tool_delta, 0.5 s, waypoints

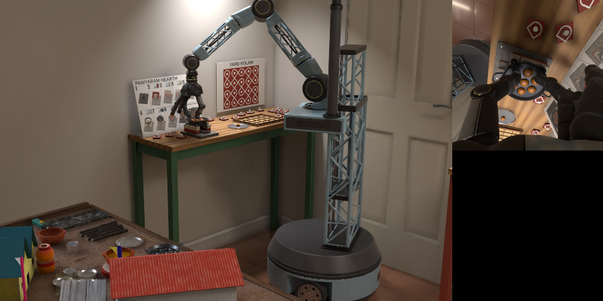R -177 657 3274, 2 100 -1, -85 3 52, 27, tips 0 -26 177, 30 113 166, 0 24 178, -30 113 166. Base. Camera 770, 0 25 97, 100 0 0

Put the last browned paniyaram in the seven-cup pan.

R393460501498500484499t500500500i500511492m500499500r500510492 B500500500
